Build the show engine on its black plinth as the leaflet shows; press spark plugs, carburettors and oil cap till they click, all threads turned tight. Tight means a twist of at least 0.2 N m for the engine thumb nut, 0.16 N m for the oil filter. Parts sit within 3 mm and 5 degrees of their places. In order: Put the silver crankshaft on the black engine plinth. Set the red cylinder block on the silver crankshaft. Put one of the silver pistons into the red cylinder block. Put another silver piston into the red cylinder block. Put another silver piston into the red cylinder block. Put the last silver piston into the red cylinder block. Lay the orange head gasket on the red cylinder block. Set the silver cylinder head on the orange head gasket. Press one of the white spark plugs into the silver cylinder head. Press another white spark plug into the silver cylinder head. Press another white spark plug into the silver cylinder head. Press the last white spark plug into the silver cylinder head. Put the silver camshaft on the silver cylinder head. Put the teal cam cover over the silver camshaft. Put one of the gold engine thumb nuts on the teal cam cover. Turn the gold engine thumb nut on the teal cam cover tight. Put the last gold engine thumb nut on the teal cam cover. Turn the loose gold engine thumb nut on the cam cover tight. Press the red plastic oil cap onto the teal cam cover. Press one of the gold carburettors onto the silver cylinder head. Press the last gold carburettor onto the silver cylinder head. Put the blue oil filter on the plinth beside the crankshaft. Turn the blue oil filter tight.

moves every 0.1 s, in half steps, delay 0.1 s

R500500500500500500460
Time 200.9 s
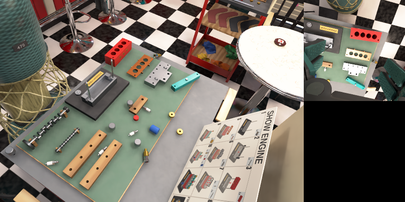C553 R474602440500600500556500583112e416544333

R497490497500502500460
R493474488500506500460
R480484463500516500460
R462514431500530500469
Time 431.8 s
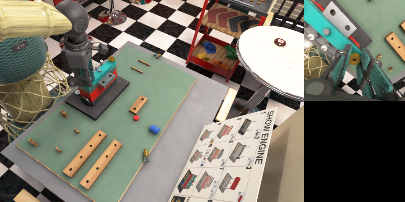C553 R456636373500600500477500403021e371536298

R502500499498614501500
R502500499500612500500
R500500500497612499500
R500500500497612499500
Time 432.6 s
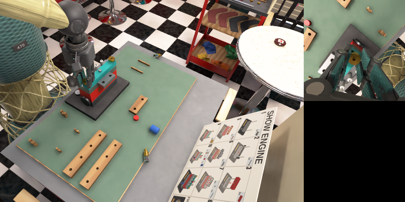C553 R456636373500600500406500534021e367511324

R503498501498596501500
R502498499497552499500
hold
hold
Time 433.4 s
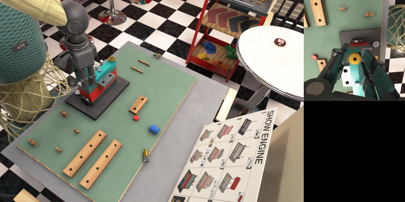C553 R456636372500600500438500579030e367505335

R499500503500496500500
R499498503500462500500
R500498500500416500500
R499498498500390500500
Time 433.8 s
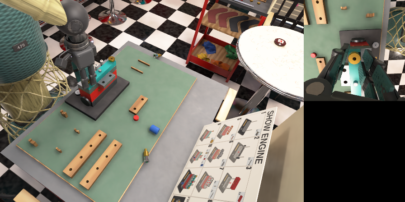C553 R456635373500600500424500564030e367509328

R501500497500386500500
R501500502498388501500
R501500502498388501500
R500500500500386500500
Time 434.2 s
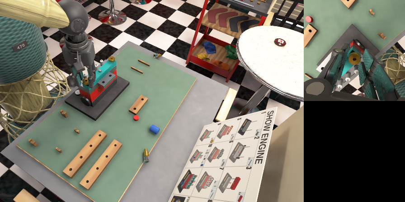C553 R456635373500600499401500485030e369521311

R499500498500386500500
R500502500501386502500
R501500502501386502500
R501500502500388500500
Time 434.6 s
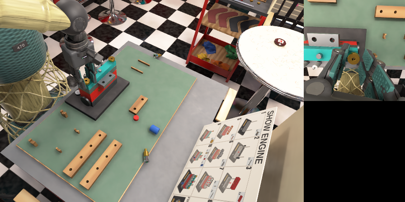C553 R456635373500600499447499415030e370534299

R498502501500390500500
R498502501501392502500
R501500502501392502500
R502500499500392500500e511552469
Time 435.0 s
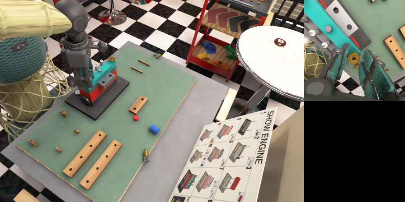C553 R456635373500600500526500403030e372545291

R500500500500390500500
R500502500500392500500
R501502502498392501500
R501500502498394501500
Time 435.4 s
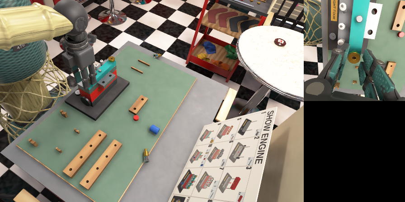C553 R456635373501600500588499453030e375555286

R500500500501394502500e509546481
R500502500501396502500
R500504500500396500500
R499504503500404500469
